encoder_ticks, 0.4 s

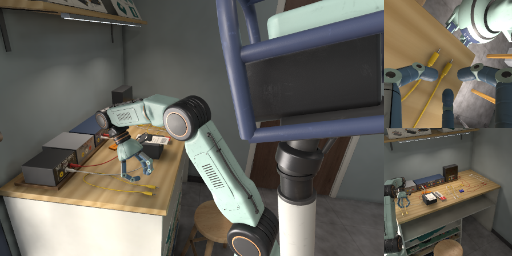R joints 29 19 80 0 104 -128, 357 -197 66, -55 18 -81, -5 97 25, 33, tips 0 -24 133, 21 12 133, -21 12 133. Torso joints 18. Base. Camera 157 496 569, 5 -92 -39, -99 -9 7
2374,2263,2954,2044,3231,597,33,0,-24,133,21,12,133,-21,12,133,18,0,0,2048

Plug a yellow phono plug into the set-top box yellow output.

2268,2199,3076,1900,3105,364,33,0,-24,133,21,12,133,-21,12,133,18,0,0,2048
